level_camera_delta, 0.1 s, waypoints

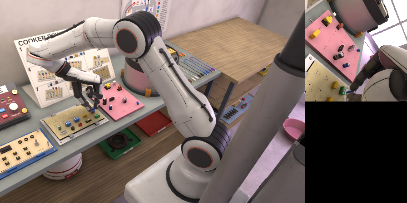R -150 712 781, 27 92 -28, 80 -5 60, 0, tips 22 53 176, 24 80 178, 9 64 89, -14 61 80, -31 59 72. Base. Camera 780, 9 64 77, 99 -15 0

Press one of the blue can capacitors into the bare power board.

R447500478500457501500t501514495i502485495m500499500r500500500l501500501 B500500501
